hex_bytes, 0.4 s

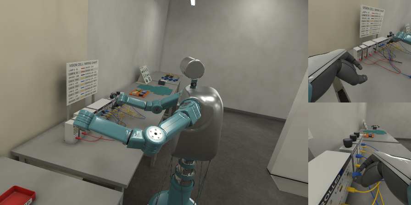R -276 596 1519, -61 76 22, 34 1 94, 3, tips 15 33 124, 16 58 125, 6 44 63. L -239 462 832, 36 74 56, 84 0 -54, 12, tips 15 -28 125, 15 -66 125, 6 -43 74. Base. Camera 694, 5 31 95, 99 -14 0

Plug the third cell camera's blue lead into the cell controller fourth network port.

8137F180B80B803809FFF800800800800800800800800800800800800800800800E00800800800800800800800800800800800800
